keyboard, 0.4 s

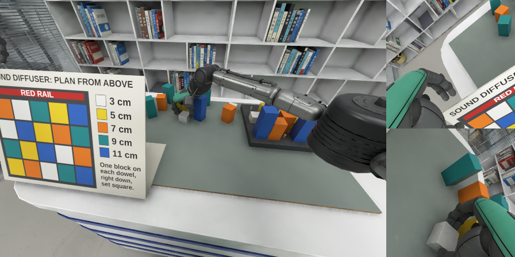R -36 347 483, 10 98 18, -89 0 45, 37, tips 15 22 124, 24 73 125, 6 73 125, -10 40 65, -21 39 59. L -474 85 334, -3 97 -26, -12 -26 -96, 44, tips 14 -17 124, 23 -77 125, 6 -77 125, -10 -40 66, -21 -39 60. Base. Head 0 22. Camera 387, 0 66 75, 100 0 0

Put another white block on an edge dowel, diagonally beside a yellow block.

R> r17 x18 thumb 3 24 -12 index -2 -15 -5 middle -1 -14 -6 ring 0 0 -3 little 1 0 -3
